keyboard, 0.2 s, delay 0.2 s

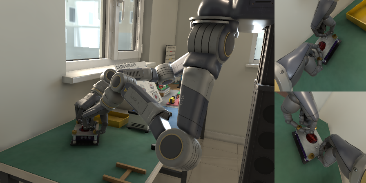R -201 349 910, -7 99 -9, -69 -11 -71, 0, tips 16 42 103, 20 51 105, 7 45 63, -10 43 56, -22 42 51. L -138 343 810, 0 100 0, 94 0 -35, 0, tips 12 -36 106, 24 -55 108, 7 -44 71, -10 -41 63, -21 -40 57. Base. Camera 386, 1 21 98, 100 -5 0

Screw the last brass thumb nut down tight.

L> z3 thumb -1 2 0 index 2 -3 1
